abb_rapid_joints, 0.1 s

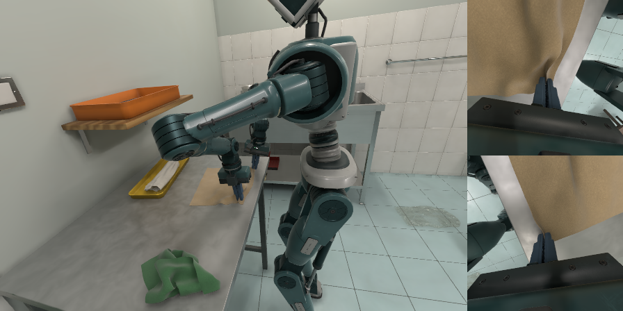R joints 64 38 -115 133 36 -80 18, 254 -124 840, 18 0 -98, 98 -2 18, 2. L joints 78 33 -121 121 67 -64 4, 269 115 836, -11 0 -99, -99 2 11, 2. Torso joints 471. Base. Camera 66 767 1330, 28 -86 -42, -96 -26 -10
T_ROB_R: MoveAbsJ [63.8,38.4,-114.8,132.6,35.9,-79.8,17.5], vmax, fine, tool0;
T_ROB_R: g_MoveTo 1.9;
T_ROB_L: MoveAbsJ [78.1,32.7,-121.1,120.8,66.9,-64.1,3.8], vmax, fine, tool0;
T_ROB_L: g_MoveTo 2.5;
Set_torso [470.7];
Set_base [0.0,0.0,0.0];

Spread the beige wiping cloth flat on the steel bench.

T_ROB_R: MoveAbsJ [63.8,38.4,-114.8,132.6,36.0,-79.7,17.5], vmax, fine, tool0;
T_ROB_R: g_MoveTo 1.2;
T_ROB_L: MoveAbsJ [77.9,32.7,-121.4,121.6,64.3,-64.2,5.4], vmax, fine, tool0;
T_ROB_L: g_MoveTo 0.0;
